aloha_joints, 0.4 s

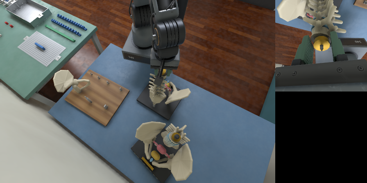R joints -31 -2 122 0 61 -162, 347 168 386, 0 -1 -100, 21 -98 1, 37. Torso joints 551. Base. Camera 655 202 868, -36 -19 -91, -31 95 -7
[-0.533, -0.043, 2.131, -0.006, 1.057, -2.821, 0.39, 0.551, 0.000, 0.000, 0.000]

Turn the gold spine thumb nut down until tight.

[-0.534, -0.043, 2.131, -0.006, 1.058, -2.819, 0.00, 0.551, 0.000, 0.000, 0.000]
